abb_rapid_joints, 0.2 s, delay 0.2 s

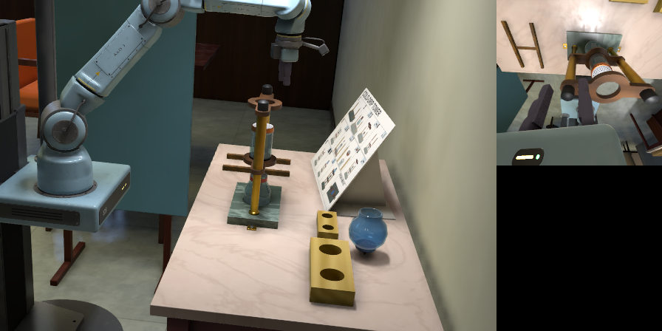R joints -24 34 -28 61 -18 105 130, 630 94 345, 3 1 -100, 29 -96 0, 42. Torso joints 417. Camera 671 -1548 702, -7 94 -35, 99 10 7
MoveAbsJ [-23.6,33.6,-27.8,60.8,-18.0,105.3,129.7], vmax, fine, tool0;
g_MoveTo 41.8;
Set_torso [416.8];

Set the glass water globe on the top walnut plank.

MoveAbsJ [-13.6,40.5,-17.7,51.9,-15.7,95.6,96.2], vmax, fine, tool0;
g_MoveTo 71.4;
